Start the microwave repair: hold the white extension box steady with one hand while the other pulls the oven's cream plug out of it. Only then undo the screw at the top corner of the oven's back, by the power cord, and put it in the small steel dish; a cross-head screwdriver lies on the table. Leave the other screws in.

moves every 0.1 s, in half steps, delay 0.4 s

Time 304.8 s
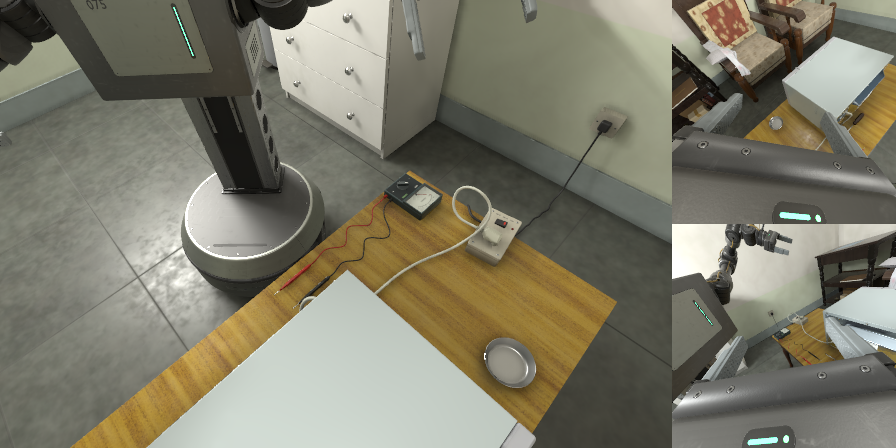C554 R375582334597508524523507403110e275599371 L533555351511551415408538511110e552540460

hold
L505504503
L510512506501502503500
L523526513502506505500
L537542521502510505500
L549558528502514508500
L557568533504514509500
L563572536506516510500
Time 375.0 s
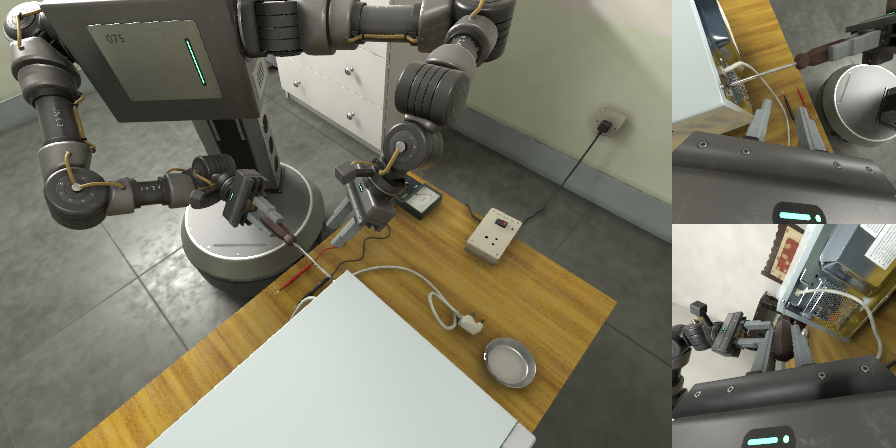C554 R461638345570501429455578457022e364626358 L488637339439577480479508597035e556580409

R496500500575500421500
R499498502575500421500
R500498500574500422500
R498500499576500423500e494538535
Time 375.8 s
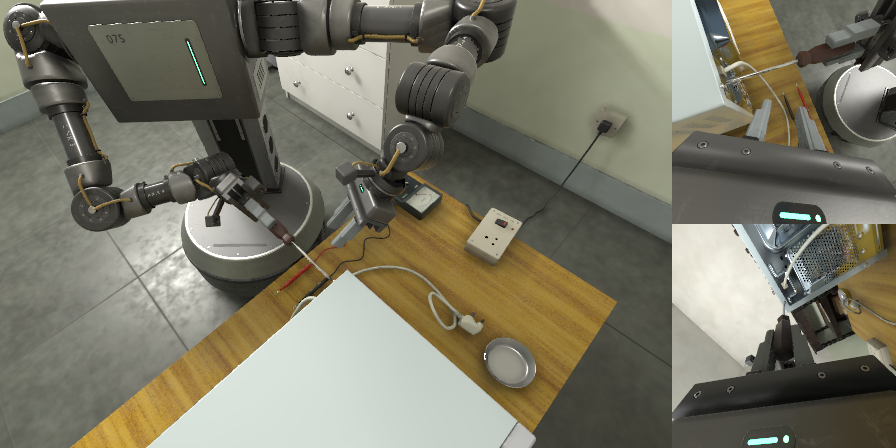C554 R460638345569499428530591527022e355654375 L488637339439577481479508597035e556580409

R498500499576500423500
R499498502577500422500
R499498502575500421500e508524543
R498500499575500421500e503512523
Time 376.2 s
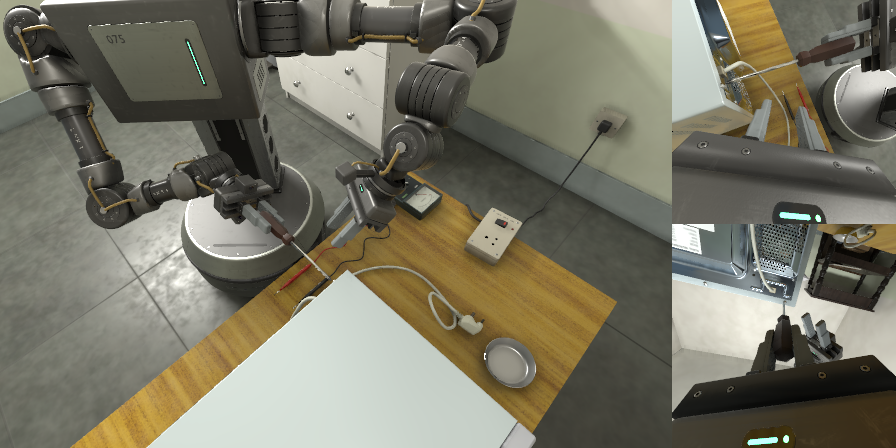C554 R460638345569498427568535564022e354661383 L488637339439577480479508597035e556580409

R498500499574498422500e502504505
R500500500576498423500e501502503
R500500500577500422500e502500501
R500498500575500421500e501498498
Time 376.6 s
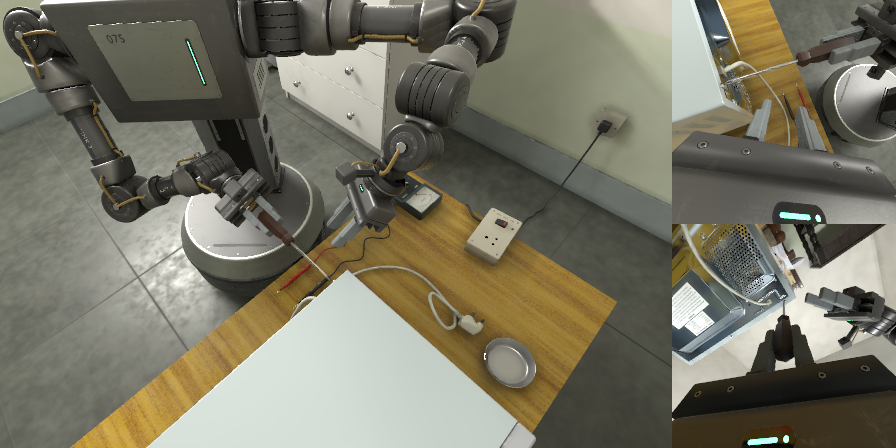C554 R460638345568499427566457562022e356667393 L488637339439577480479508597035e556580409

R500500500574500422500e500500500
R500500500576500423500e500500500
R499498502576500423500e499498497
R499498502577500422500e499500502
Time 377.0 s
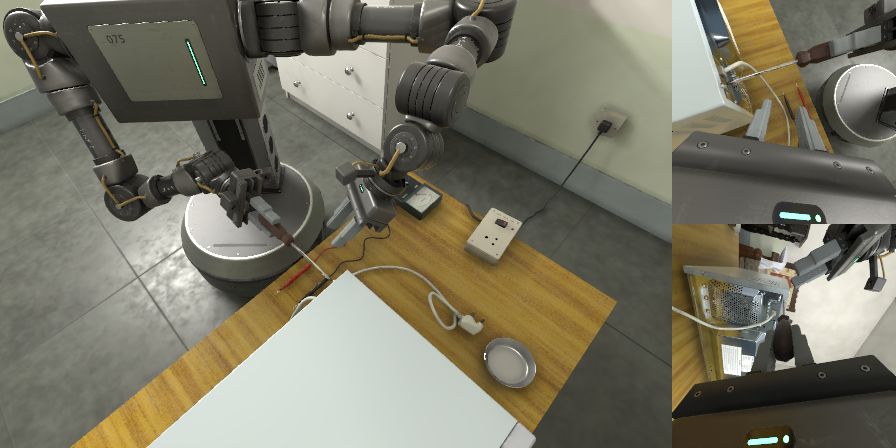C554 R460638345568500427524406522022e356668395 L488637339439577480479508597035e556580409

R500500500569500427500e498502503
R500500500545500454500
R500500500517500482500
hold
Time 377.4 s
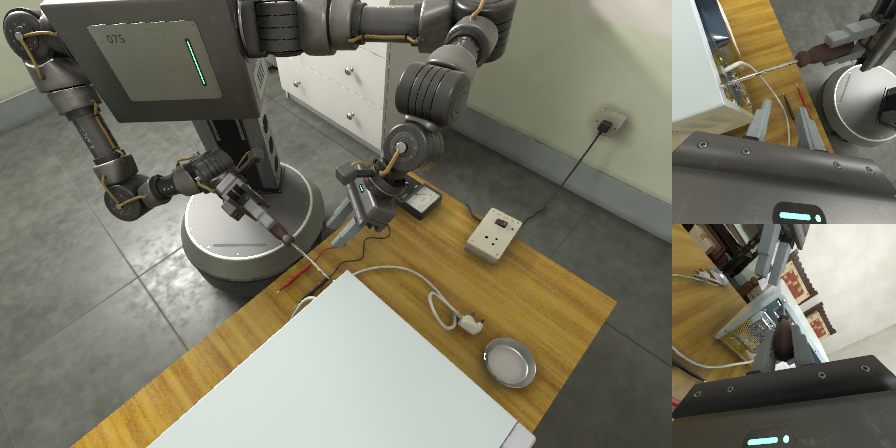C554 R460638345568501427462415463022e356668395 L488637339439577481479508597035e556580409

hold
R501500503500500500500
hold
hold
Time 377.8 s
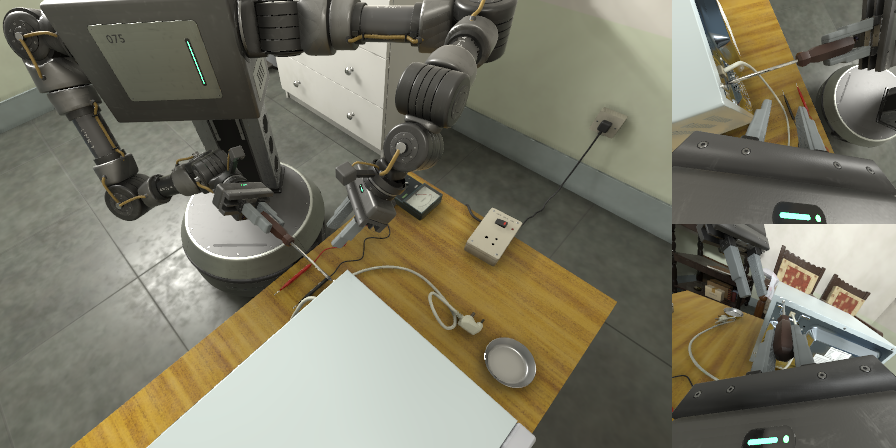C554 R460638345569501427442441444022e356668395 L488637339439577481479508597035e556580409

hold
R501500498
Re500494488
R504498498
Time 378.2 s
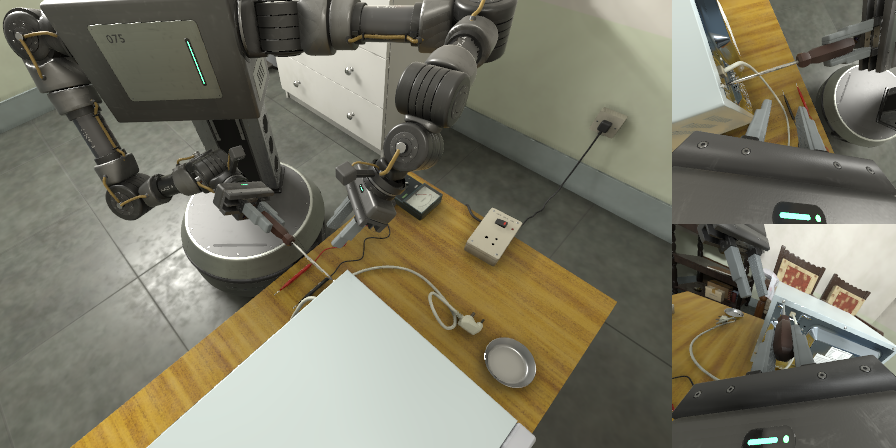C554 R460638345569501427442441444022e356669396 L488637339439577480479508597035e556580409

R504500498
R502498497
R503500495
R503500495492500507500
R503500495477500524500
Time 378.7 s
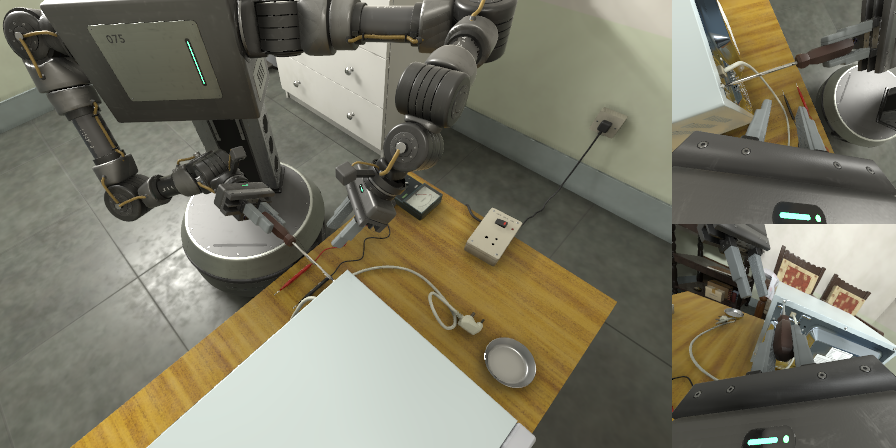C554 R461638345569501427442441444022e357668394 L488637339439577481479508597035e556580409

R503498495459500544500
R503500495440500560500e497474457
R503500495429500572500
R503500495424500577500e497464448
R503500495424500577500
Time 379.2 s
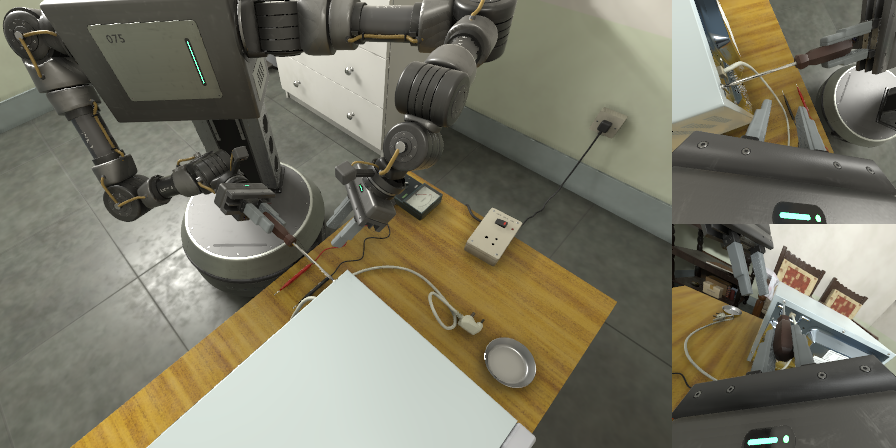C554 R461638345569501427446434448022e356667393 L488637339439577480479508597035e556580409

R503500495423500578500
R503498495423500578500e503460454
R503498495424500577500
R503498495424500577500e505458455
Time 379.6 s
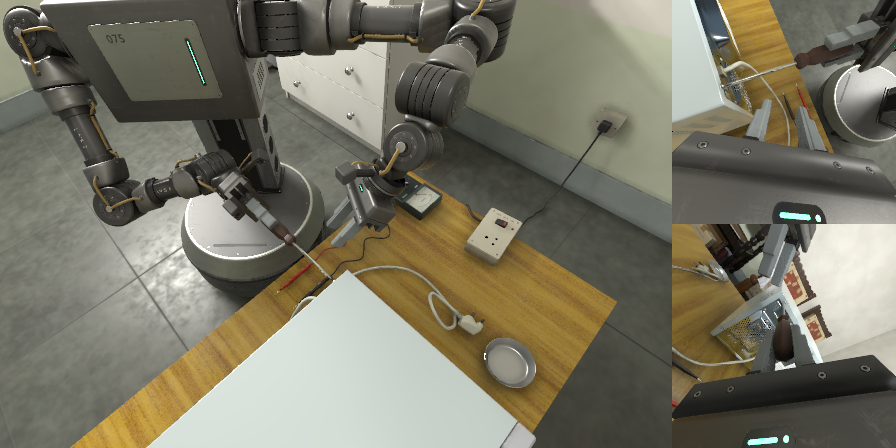C554 R461638345568501427487402487022e356662385 L488637339439577480479508597035e556580409

R503500495424500577500
R503500495424500577500e508456461
R503500495424500577500
R503498495424500577500e511452465
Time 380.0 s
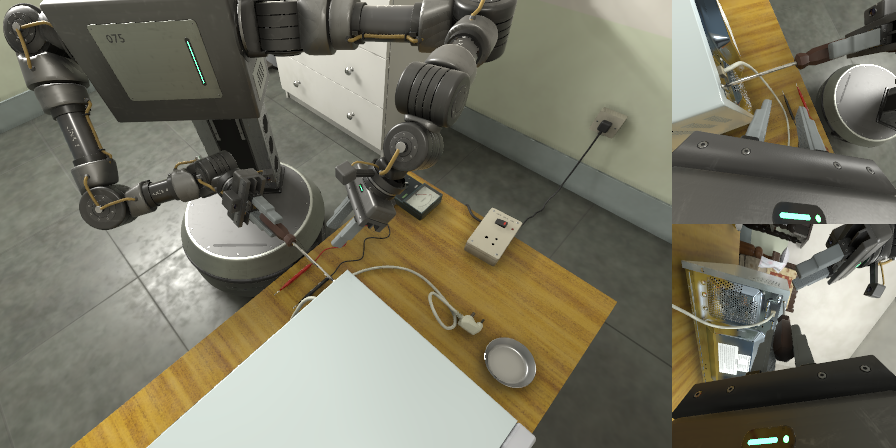C554 R461638345568500427540416537022e356655376 L488637339439577480479508597035e556580409

R504498493423500578500
R503498495424500577500e515452469
R502500497428500574500
R502500497425500575500e520452477
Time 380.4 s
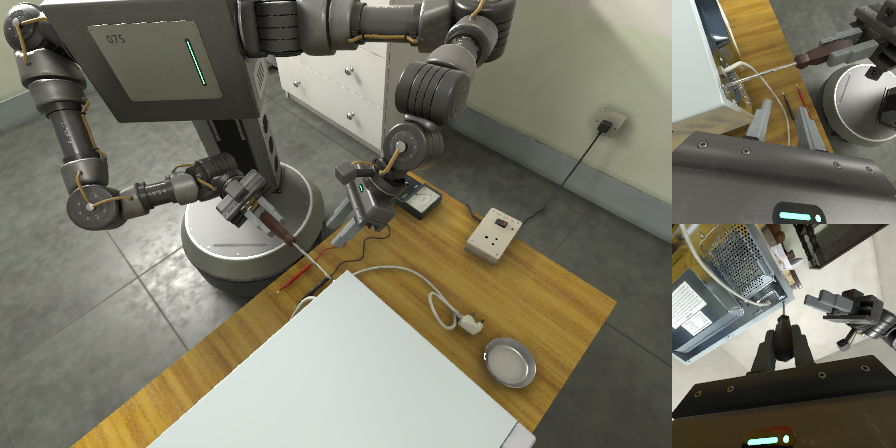C554 R461638345569499427571477567022e357647369 L488637339439577480479508597035e556580409

R505500496425500575500
R505500496424500577500e523450481
R503500495424500577500
R503500495424500577500e523450483
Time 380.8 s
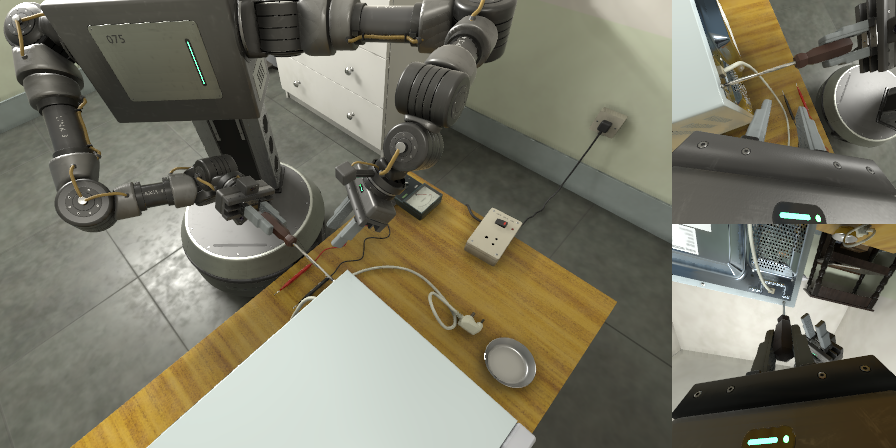C554 R461638344569499428562551559022e360637362 L488637339439577480479508597035e556580409

R505500496424500577500
R505498496424500577500
R506498494424500577500e515472495
R504500493440500560500
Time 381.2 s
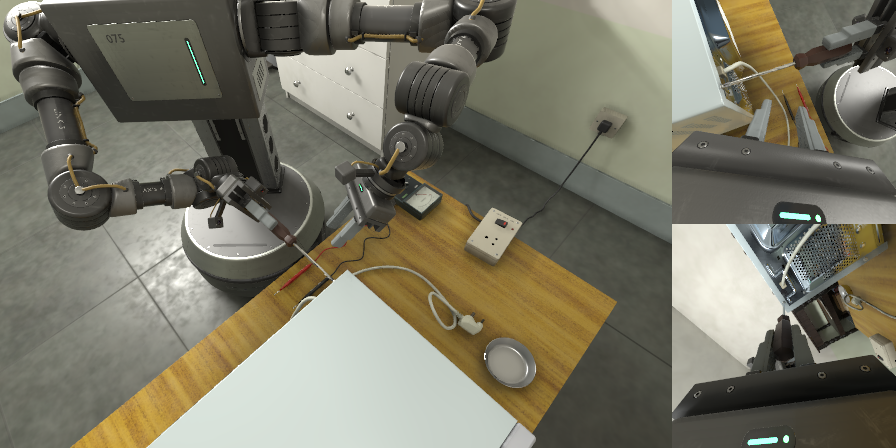C554 R461638345570499428520596518022e364628359 L488637339439577480479508597035e556580409

R504500493468500532500
hold
R506500494496500502500
hold
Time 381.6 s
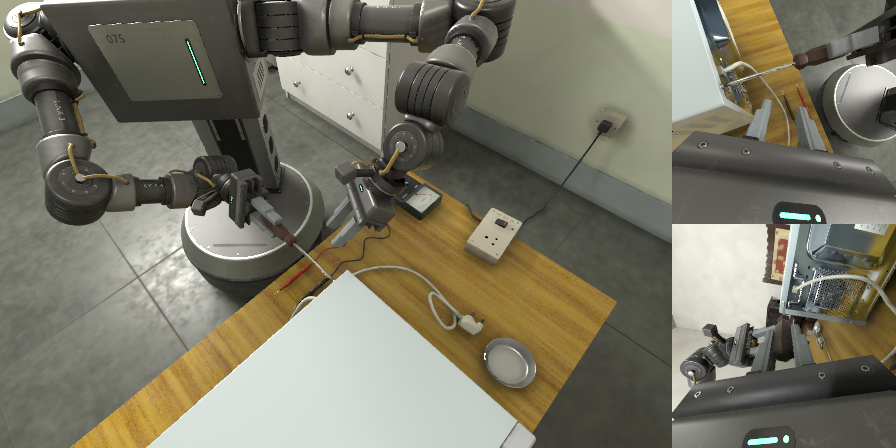C554 R461638345570501428466589468022e368621357 L488637339439577480479508597035e556580409

R500500500500500500500
R498500503e484526505
R494500506503500495500e471552511
R494498506529500468500e450592527
